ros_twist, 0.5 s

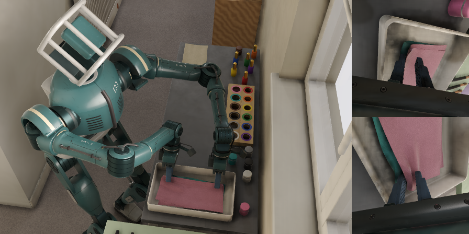R 374 57 38, 21 -36 -91, 45 -79 42, 20. L 537 156 35, 22 -36 -91, 46 -78 42, 20. Base. Camera 966 -618 1399, -42 51 -75, 77 64 0

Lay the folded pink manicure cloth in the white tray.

right_twist: {linear: {x: -0.017, y: 0.032, z: 0.046}, angular: {x: 0.09, y: 0.05, z: 0.02}}
right_gripper: {position: 0.020}
left_twist: {linear: {x: -0.017, y: 0.030, z: 0.045}, angular: {x: 0.10, y: 0.06, z: 0.00}}
left_gripper: {position: 0.020}
cmd_vel: {linear: {x: 0.000, y: 0.000}, angular: {z: 0.000}}
